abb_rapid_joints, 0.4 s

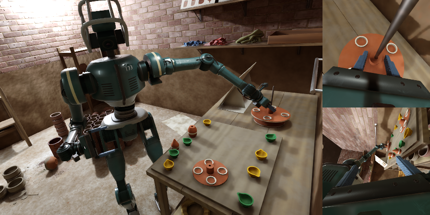R joints -33 8 17 125 -68 88 -16, 235 -127 184, 19 98 11, 35 3 -94, 110. L joints 41 87 -80 60 -132 33 88, 314 839 95, 19 70 -69, 96 -27 0, 48. Torso joints 411. Base. Camera 1008 -94 655, -86 28 -43, 37 92 -13
T_ROB_R: MoveAbsJ [-33.2,7.9,16.9,124.8,-68.2,87.5,-16.0], vmax, fine, tool0;
T_ROB_R: g_MoveTo 110.0;
T_ROB_L: MoveAbsJ [40.9,87.3,-80.3,60.1,-131.8,32.6,88.4], vmax, fine, tool0;
T_ROB_L: g_MoveTo 47.8;
Set_torso [410.6];
Set_base [0.0,0.0,0.0];

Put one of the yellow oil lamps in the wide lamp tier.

T_ROB_R: MoveAbsJ [-33.1,8.0,16.9,124.8,-68.2,87.5,-15.9], vmax, fine, tool0;
T_ROB_L: MoveAbsJ [41.7,96.0,-78.0,81.0,-138.5,44.1,98.3], vmax, fine, tool0;
T_ROB_L: g_MoveTo 78.8;
